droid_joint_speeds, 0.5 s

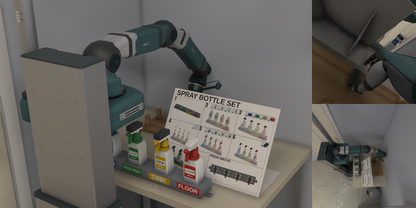R joints -2 83 50 85 -170, 569 -1 69, -1 -11 -99, -99 10 0, 51, tips 15 2 124, 15 92 125, 6 44 74. Torso joints 824. Base. Camera -945 -946 889, 74 55 -38, 58 -81 -4

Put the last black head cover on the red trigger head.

[0.00, 0.20, -0.22, 0.02, 0.00, 0.47, 0.000, 0.000, 0.000, 0.000, 0.000, 0.000, 0.000, 0.000, 0.000, 0.000, 0.000, 0.000, 0.000]
